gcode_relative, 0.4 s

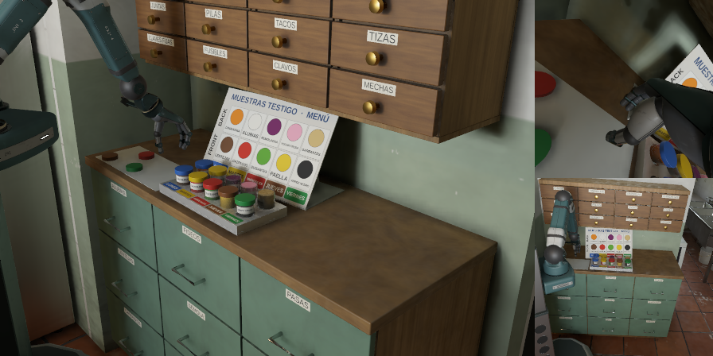R 343 436 927, 0 0 -100, 57 82 0, 57, tips 15 10 124, 21 83 125, 4 83 126. Base. Camera 1117 -1047 1500, -28 88 -38, 95 30 0

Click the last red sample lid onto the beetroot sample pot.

G91 G1 X-82.4 Y46.6 Z-22.1 A-0.5 B0.2 C10.5 S57.2
